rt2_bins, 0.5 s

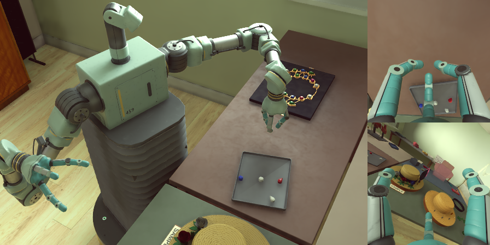R 315 -383 293, 90 43 -7, 43 -90 5, 142, tips 0 -82 147, 71 41 147, -71 41 147. L 391 415 66, 0 0 -100, 56 83 0, 26, tips 0 21 147, 18 -11 146, -18 -10 147. Base. Camera 1154 -557 1222, -60 43 -68, 62 78 -6

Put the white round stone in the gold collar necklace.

0 128 128 128 128 128 128 0 128 128 128 128 128 128 128 128 128 181 51 127 129 129 119 208 128 128 128 128 128 128 128 128 128 128 128 128
